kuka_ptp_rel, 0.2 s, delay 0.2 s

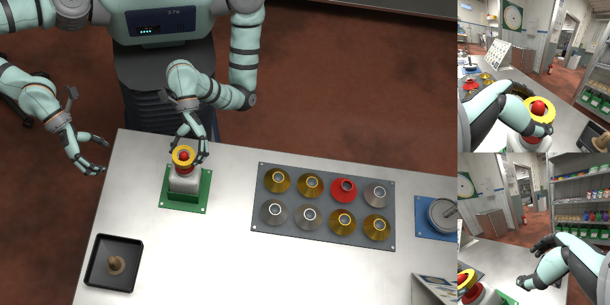R joints 85 96 -73 130 72 -30 116, 495 -179 1093, 16 79 -60, 98 -20 0, 48, tips 12 9 104, 18 69 105, 3 70 105. L joints 44 4 -36 127 27 -138 158, 488 14 1027, 64 -51 -57, -62 -79 0, 53, tips 14 -6 105, 18 -71 105, 4 -72 105. Torso joints 224. Camera 1024 -19 2186, -41 12 -90, 15 99 5

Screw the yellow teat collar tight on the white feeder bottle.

R: PTP_REL {A1 0.02, A2 -0.09, A3 0.00, A4 -0.04, A5 -0.01, A6 -0.07, A7 0.05}
R: GRIP(48.5)
L: PTP_REL {A1 -1.67, A2 0.21, A3 -1.30, A4 -1.19, A5 -3.07, A6 2.06, A7 0.65}
L: GRIP(38.2)
